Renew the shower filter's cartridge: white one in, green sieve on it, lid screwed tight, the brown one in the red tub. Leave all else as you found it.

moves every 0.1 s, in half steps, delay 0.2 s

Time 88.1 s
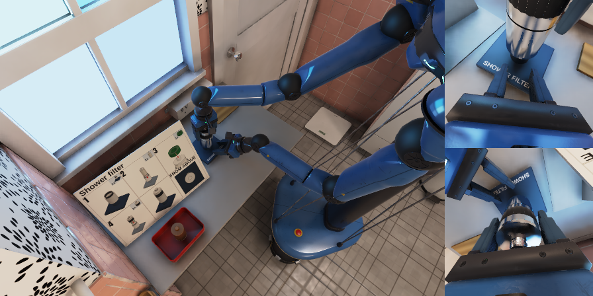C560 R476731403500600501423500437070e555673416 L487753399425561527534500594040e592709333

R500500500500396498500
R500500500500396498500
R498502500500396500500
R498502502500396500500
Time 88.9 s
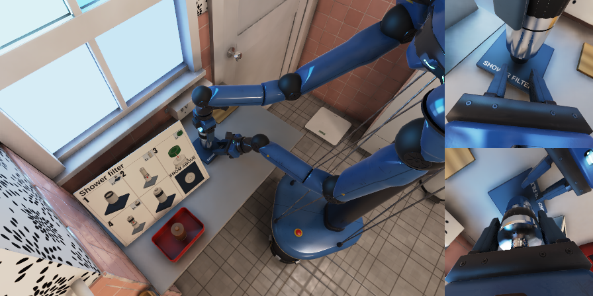C560 R476731403499600500564500423070e555673416 L487753399425561527534500594040e592709333

R500502500500396500500
R498500500500400500500
R498500500500420500500
R498500500500444500500
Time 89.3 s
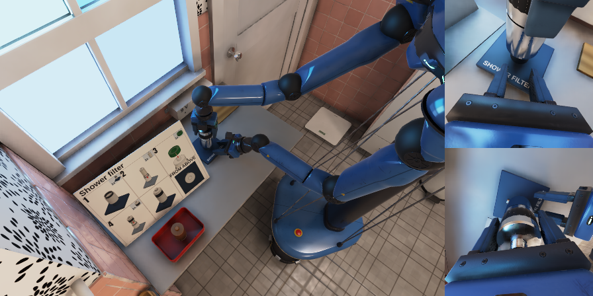C560 R476731403500600499600500491070e555673416 L487753399425561527534500594040e592709333

R498502500500470500500
R498500500500490500500
hold
R500502502500500500478
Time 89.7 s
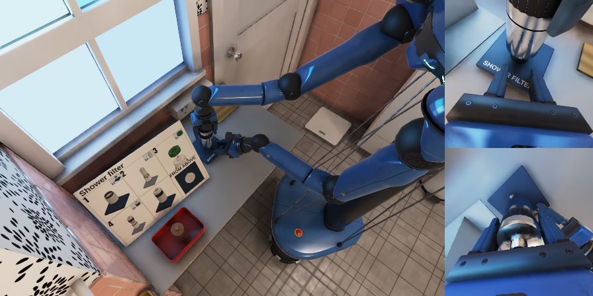C560 R476731403500600499594500535070e555673416 L487753399425561527534500594040e592709333

hold
R498500500
hold
hold
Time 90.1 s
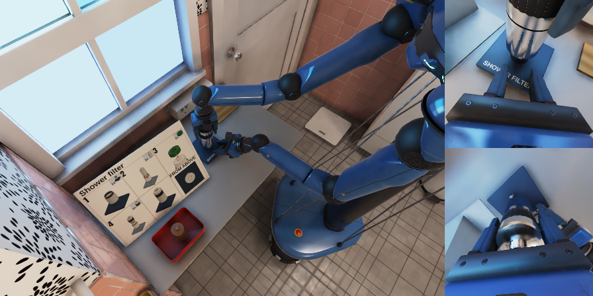C560 R476731403500600499593500536070e555673416 L487753399425561527534500594040e592709333

hold
R498502500500504500500
R498502500500522500500
R498502500500544500500
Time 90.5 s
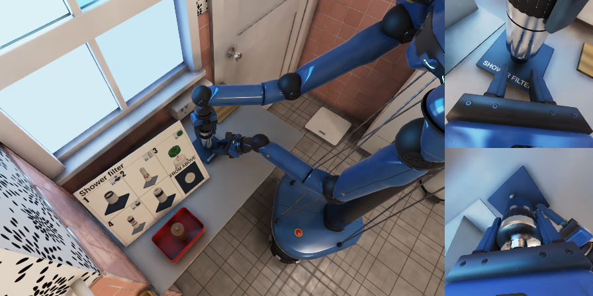C560 R476731403500600499593501536061e555673416 L487753399425561527534500594040e592709333

R498502500500572500500
R498502500500596500500
R498502500500604500500
R498502500500606500500
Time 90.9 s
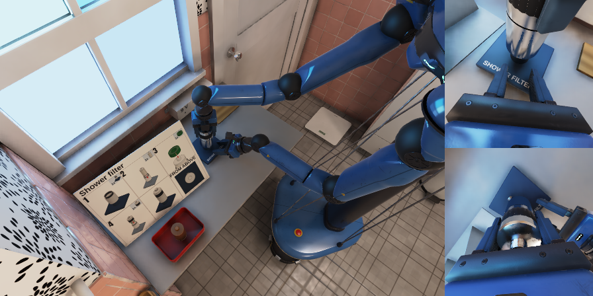C560 R476731403500600499600500504061e555673416 L487753399425561527534500594040e592709333

R498502500500606500500
R496502500500604500500
R496502500500606500500
R496502502500606500500
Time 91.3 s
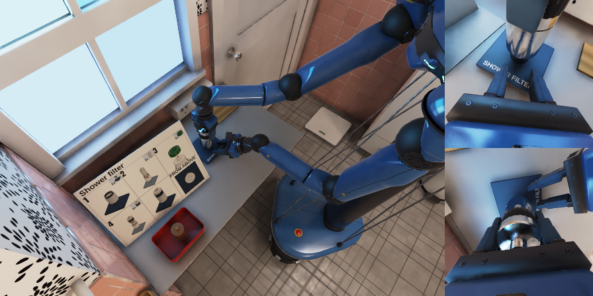C560 R476731403499600500572500431061e555674416 L487753399425561527534500594040e592709333

R496502502500606500500
R496502502500606500500
R496502502500604500500
R496502502500606500500
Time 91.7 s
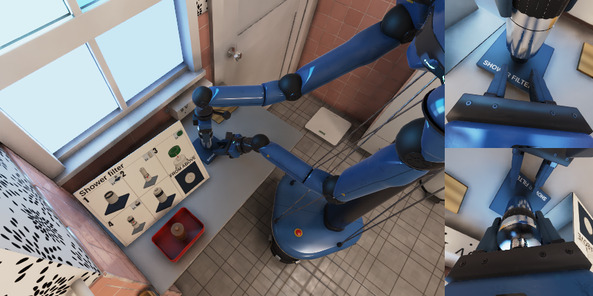C560 R476731402499600500501500400060e555674416 L487753399425561527534500594040e592709333

R498502502498606500500
R498502502498606500500
R498502502498606500500
R498502502500604500500
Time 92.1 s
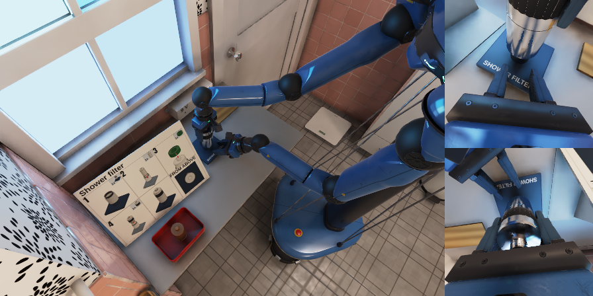C560 R476731402500600501429500430060e555673416 L487753399425561527534500594040e592709333

R498502502500590500500
R498502502500576500500
R498502504500562500500
R498502504500550502500
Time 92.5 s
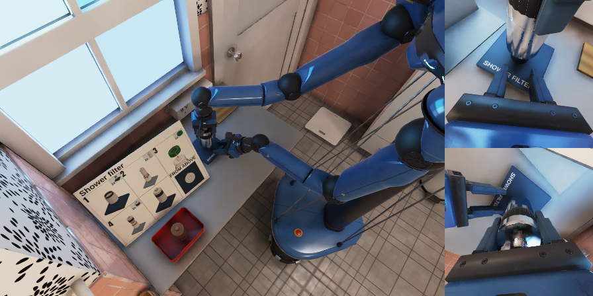C560 R476731402500600501400500490060e554673415 L487753399425561527534500594040e592709333

R498502502500538500500
R498502502500528500500
R498502502500518500500
hold
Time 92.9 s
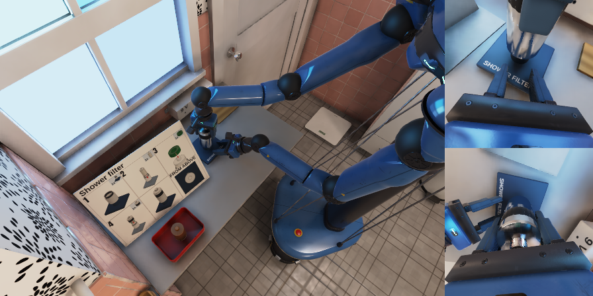C560 R476731402501600501405500532060e554672416 L487753399425561527534500594040e592709333

hold
R498502502500504500520
hold
hold
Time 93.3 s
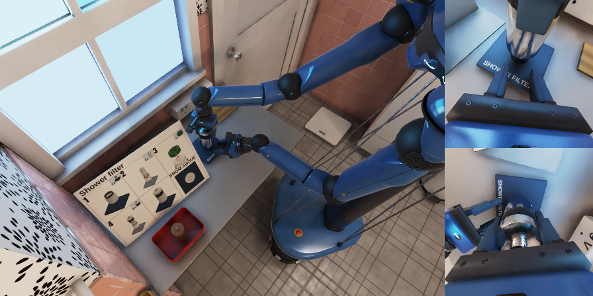C560 R476731403500600500408500539059e555673416 L487753399425561527534500594040e592709333

hold
hold
hold
R498496500 L502510498
R500478498 L502498498
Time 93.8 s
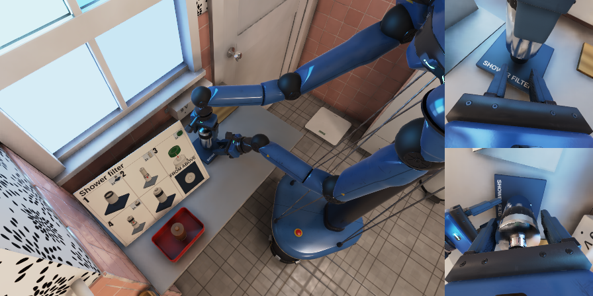C560 R476732403500600500409500541080e555673416 L487753399425561527534500594040e592709333

R500458498 L502482496
R500434500 L502454490500498498500
R500420502500500502500 L507436478500496498524
R497428512500500508500 L514424463500494498500
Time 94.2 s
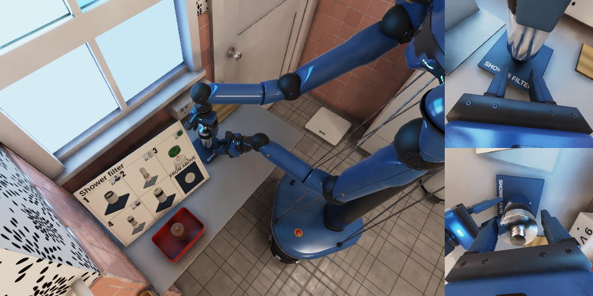C560 R476725403500600500409500541080e555673416 L487750398426562526533500594040e592709332

R495448524501500516500 L516418451498492498500
R490468538501500524500 L518416445498492498500
R486484545501500530500 L516420445498492496500
R486490549500502534500 L514436457498492496500
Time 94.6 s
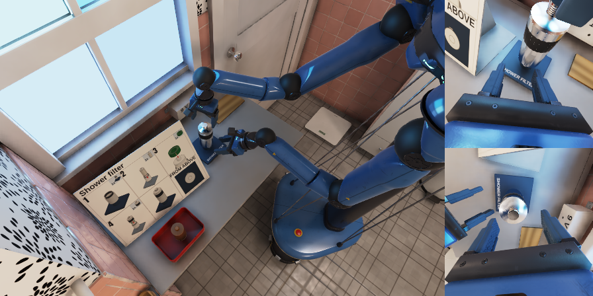C560 R475711406491600501409491541080e555674417 L490733389426563523529500596058e596710329

R488490550502502534500 L509454470
R488490550502500534500 L505478484500496500500
R488488550502500534500 L500494494500498500500
R488486550500500534500
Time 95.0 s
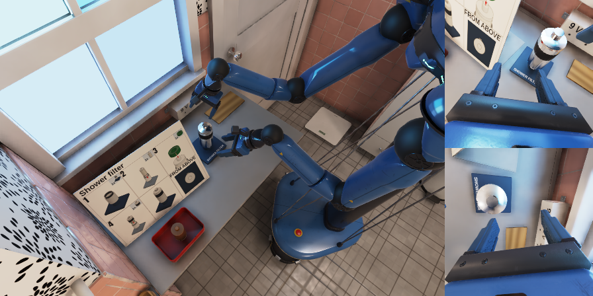C560 R472708417466594502415469541080e564684422 L493720381426565519525500597064e598710327

R486486549500500534500 L500500500
R488488550502502534500
R490486546503502532500
R492488536501500526500
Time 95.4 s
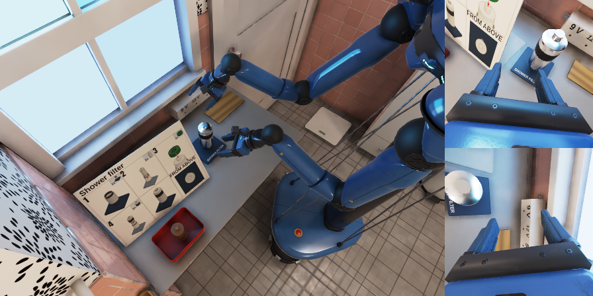C560 R469705428443582503426447541080e573692427 L493720381426565519524500597064e598710327

R495492524501500518500
R497496514502500510500
hold
hold
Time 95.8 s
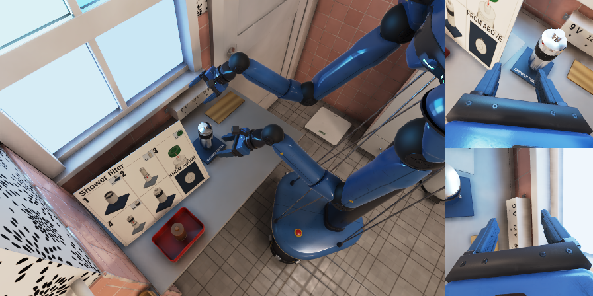C560 R468704435431572504435436541080e580697430 L493720381426565519524500597064e598710327

hold
hold
hold
R502500498
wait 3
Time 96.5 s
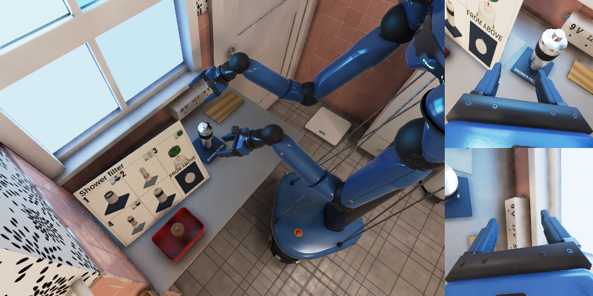C560 R468703435429571504436434541080e581697430 L493720381426565519524500597064e598710327

hold
hold
hold
hold
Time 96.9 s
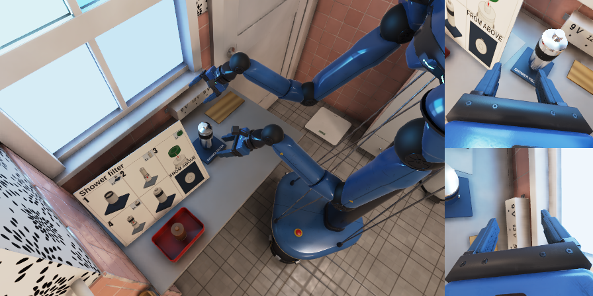C560 R468703435429571504436434541080e581697430 L493720381426565519524500597064e598710327

hold
hold
hold
hold
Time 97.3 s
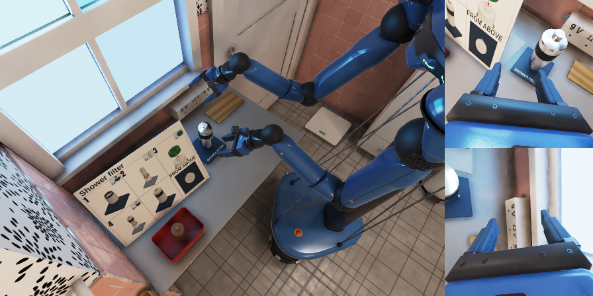C560 R468703435429571504436434541080e581697430 L493720381426565519524500597064e598710327

done
